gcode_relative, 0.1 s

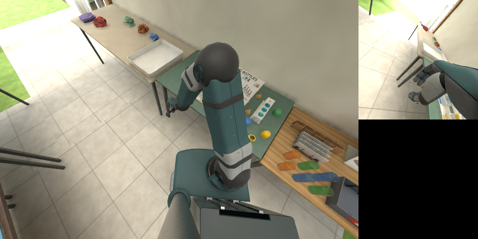R 459 272 186, 0 5 -100, 87 48 3, 27, tips 15 26 124, 24 68 125, 7 68 125. Base. Camera 4 179 903, 46 4 -88, 9 -100 0

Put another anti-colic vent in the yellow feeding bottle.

G91 G1 X0.0 Y0.0 Z0.0 A0.0 B0.0 C0.0 S26.9
M100 (base) 12.0 -0.3 -3.4
